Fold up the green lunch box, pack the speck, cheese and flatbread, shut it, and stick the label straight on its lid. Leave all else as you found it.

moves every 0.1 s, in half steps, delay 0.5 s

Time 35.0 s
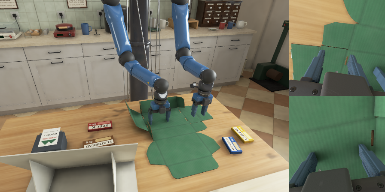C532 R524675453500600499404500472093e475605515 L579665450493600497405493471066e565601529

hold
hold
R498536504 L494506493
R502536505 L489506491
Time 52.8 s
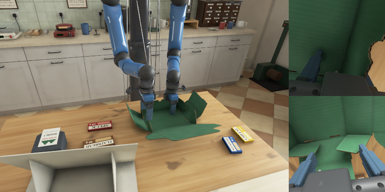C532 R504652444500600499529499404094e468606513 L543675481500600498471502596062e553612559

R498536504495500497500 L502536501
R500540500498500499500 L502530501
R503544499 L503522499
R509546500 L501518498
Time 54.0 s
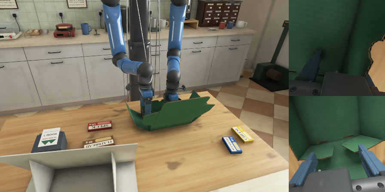C532 R506655453501600493528493404091e464609523 L543675481500600501471499596064e553611558

R489530495521500507500 L503520497
R486520498524502509497 L503528499
R485514495523502508500 L503530499
R483512494521502507491
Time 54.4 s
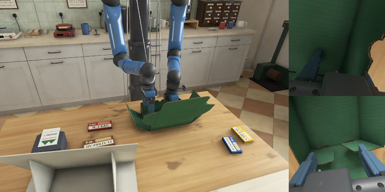C532 R508655454502600493529493405092e465609523 L543674481499600501471499596064e553611558

R484514492517502506500
R485516493514502504485
R488516497
R492516498507500503495
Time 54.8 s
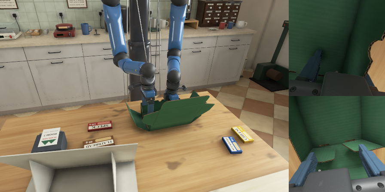C532 R506654454500600499530499405093e466608520 L543675481500600500471500596063e553611559

R496520500505500503500
R498518499504502502495
R498520499502502501500
R498520499500500500500
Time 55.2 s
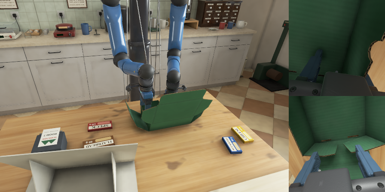C532 R503654454498600506529506405078e466608518 L543675481500600500471500596062e553612559

R501524498498500499500 L503526499
R502526496496500498500 L503522499
R508526497 L503518499
R514528502504500502503 L501514498
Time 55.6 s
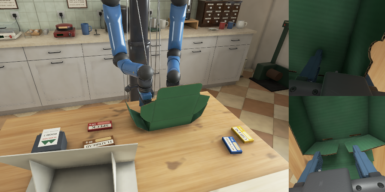C532 R502656455498600507529507405067e465608519 L543675481500600500471500596062e553612559

R522528504 L502512496
R522528504 L502510496
R515528500
hold
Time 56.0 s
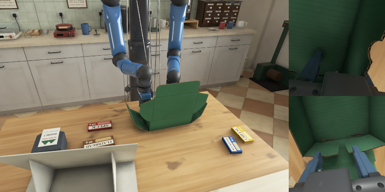C532 R502657455499600502529502404066e464609522 L543675481500600500471500596063e553612559

hold
hold
hold
hold
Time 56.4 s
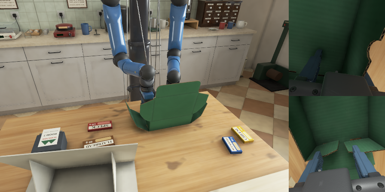C532 R506657456498600502529503404067e465609521 L543674481500600502471498596063e553611558

L502482496500500500500
L502448496496500498500
L501414498493500497500
L502394501490494498466
L517398497489472499500
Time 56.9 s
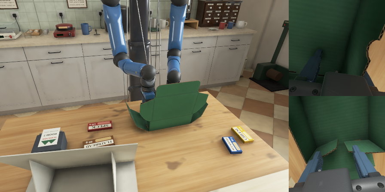C532 R506657457499600502529503404067e465609521 L543674481499600502471498596063e553611558

L536416493490446502500
L552442487491426505500
L563466483490414507500
L567476483490410508500
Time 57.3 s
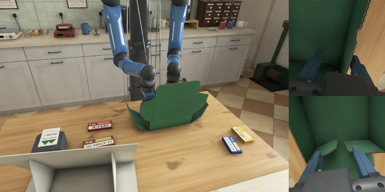C532 R506657457499600502529503404066e465609522 L543657482501600495470505595064e554612561

L569480484491410509500
L581484487491414514500
L598492492492420518500
L610500496492432523500
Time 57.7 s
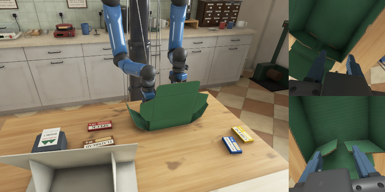C532 R506657457499600502529503404066e465609522 L552643480502599489432509573039e554612561

L615510500494446523500
L609528506498464523500
L598550512503478523500
L572576511509490524500
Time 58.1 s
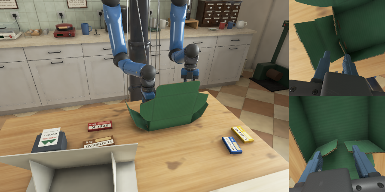C532 R506657457499600502529503404066e465609522 L572638478501598482400502506030e558612560

L540592505513500524530
L491578491511504525500
R498526495504500500500 L454550481508502521500
L461524484505500513500
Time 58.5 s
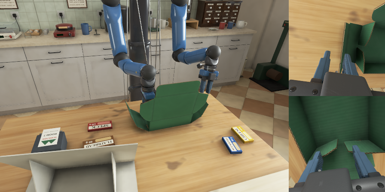C532 R506657457499600502529503404066e465609522 L596644480488597479405483476030e564611558

L484510491
hold
hold
hold
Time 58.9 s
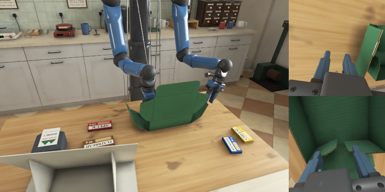C532 R506657457499600503529503404066e465609522 L596659480470594486409467474039e569609553

hold
hold
hold
L496502494
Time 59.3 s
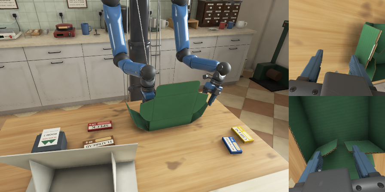C532 R506657457499600503529503404066e465609522 L594660479468594487410465474060e569609553

hold
hold
L501502494
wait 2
R498528495 L485488489498500504500
R497532497504500502497 L462470482497502512500
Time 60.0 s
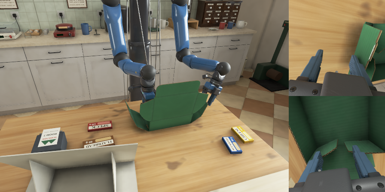C532 R506657457499600503529503404066e465609522 L593660479468594487410466474060e568609553

R497534497 L448466478492502516500
R497536497505500503491 L446472475489500515500
R497536497507500503500 L444484474488502516500
R497536497510500502500 L439492470487502518500
L437500469484502517500
L438508472482502516500
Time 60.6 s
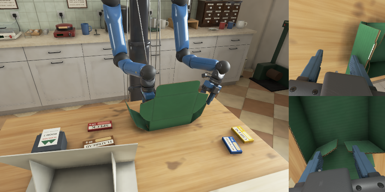C532 R506657456499600502529502404066e465609522 L588655478463592485412460475060e567610553

L441516479483502514500
L450522490484502510500
L459526492485502500500
L467528489485500489496
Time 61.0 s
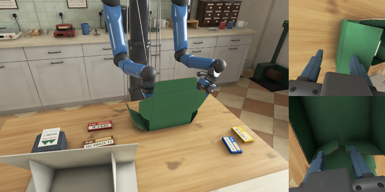C532 R506658457498600506529507404053e466608520 L575651473452584476417447481060e564611556

L478530485491494476500
L487528485494490464492
L495528487494486455500
R498532495502500501503 L501528489493484453496
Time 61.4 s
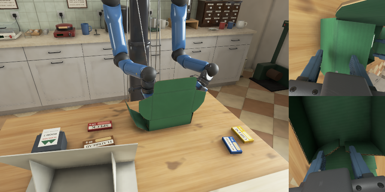C532 R506658457498600507529507404053e466608520 L562654471444576466422438490060e560612563

R496530494 L504526491492482455500
R493528492 L504526491492482459492
R490526493 L507522490491482463500
R488526492 L507522490487482466490
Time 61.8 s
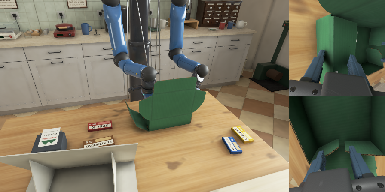C532 R506658457498600507529507405053e466608520 L558659469463582457411455490052e556613571

R486524491 L510522493493486472490
R485522493 L510520498499490482468
R487522494500500500503 L517522501503494488500
R494522495 L519522502507500490500
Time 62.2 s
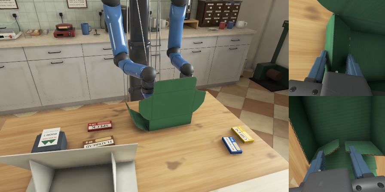C532 R506658457498600507529507405053e466608520 L559664468498586449403485479041e555613578

L515518500507500490500
L513518500506500492500
hold
hold
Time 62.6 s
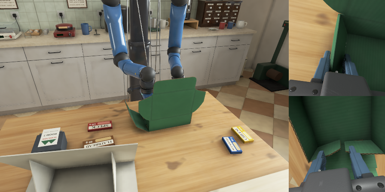C532 R504658456498600506529507405054e465608520 L561666468518581444404501471020e556612580

hold
hold
L507528499504500495509
L503540497
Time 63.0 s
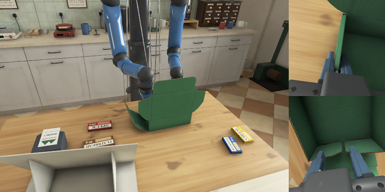C532 R503658455499600506529506405054e465608520 L562667468520581445404505472014e556612580

L504550500
L504552502
R502522496504500502500 L505552504
L505558504504500495510
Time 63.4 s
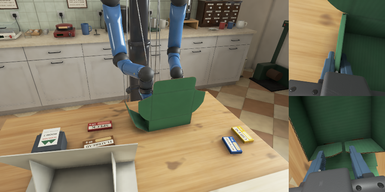C532 R503658455498600506529506405054e465608520 L562667469521581445404505471014e556612579

L505552503500500496506
L506548501
hold
hold
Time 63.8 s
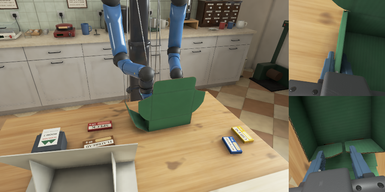C532 R504658456498600506529506405055e466608520 L562669469520581445404505471015e556612578

hold
hold
R498482490489522495476 L511532496
R493446486476544489500 L511522496493494492491
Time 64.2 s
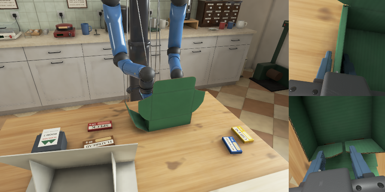C532 R504658456497600506529507405054e466608520 L562671469519584449404505473022e556613577

R489438482477554487500 L510516493
R485454484485560489500 L506512492
R482468483492562490500 L506512492
R478474481494562489500
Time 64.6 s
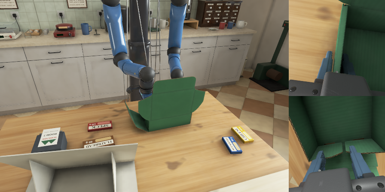C532 R504658456498600505527506404055e466608520 L562671469518584450404505473022e555613577

R472478480497562488500
R465482480500562487500
R455486477502560486500
R447492476506560483500
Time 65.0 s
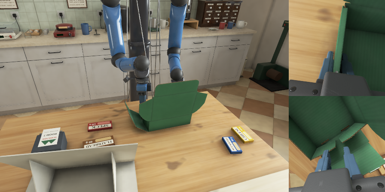C532 R500645453505599488478490403030e461611526 L562670469520583448404505472016e556613578

R440496472509560480500
R435502470512556479500
R423518467514548480500
R417538466517538482500
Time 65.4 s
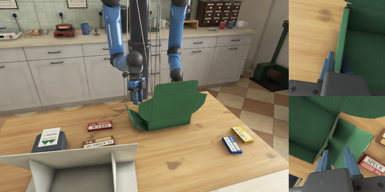C532 R492640449509598484435493424030e458611527 L562670469520583448404506472016e556613578

R429568472523522484500
R456590482526506486530
R507580499526498486500
R552550515520496485500
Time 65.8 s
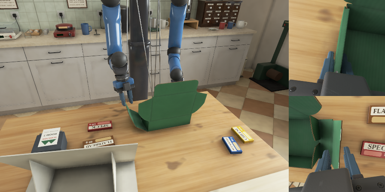C532 R476641443518597486410511458030e454611525 L562670469520583448404506472016e556613578

R564506519511498485500
R559472516508500484500
R555464514504498482500
R555472514498498479500
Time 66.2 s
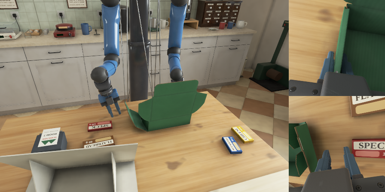C532 R466655440529596500409528470030e451609519 L562670469520583448404506472016e556613578

R561486515497498477500
R566496515497498477500
R566502515497498479500
R565510517495498478500
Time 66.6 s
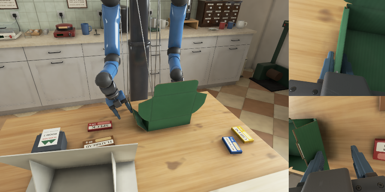C532 R481654444542590509414543471060e453609518 L562670469520583448404506472016e556613578

R552516522494498480500
R541522526491498485500
R534524518485500493500
R529526509480502504496
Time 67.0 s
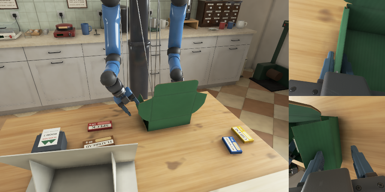C532 R493651447555583507422554469060e453610521 L562670469520583448404506472016e556613578

R522528501476506518500
R515528496472510527491
R508526493468514531500
R507526494468516531495
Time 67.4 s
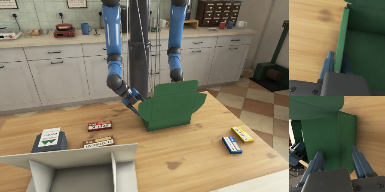C532 R505655453565576501430561463060e454612531 L562670469520583448404506472016e556613578

R503526493469518530500
R503526495470518528490
R501524494469518523500
R501524494474516519490
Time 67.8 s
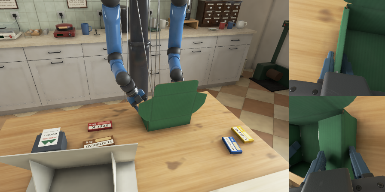C532 R507660453550584480417538459052e453613540 L562670469520583448404506472016e556613578

R496526494485510513490
R495528496495506511490
R489528495499504513490
R485526493500500513490
